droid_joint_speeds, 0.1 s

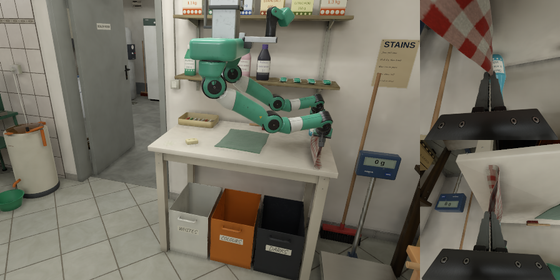R joints -18 52 49 -142 77 120, 509 123 142, 15 69 -71, -98 21 0, 2. L joints 15 52 50 142 79 -119, 518 496 142, 17 68 -72, -97 24 0, 2. Torso joints 397. Base. Camera 281 -1308 666, -24 90 -37, 96 26 2

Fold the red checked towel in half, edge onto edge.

[-0.07, -0.52, 0.43, 0.00, 0.00, -0.10, 1.00, 0.06, -0.49, 0.38, -0.01, 0.02, 0.16, 0.99, 0.000, 0.000, 0.000, 0.00]
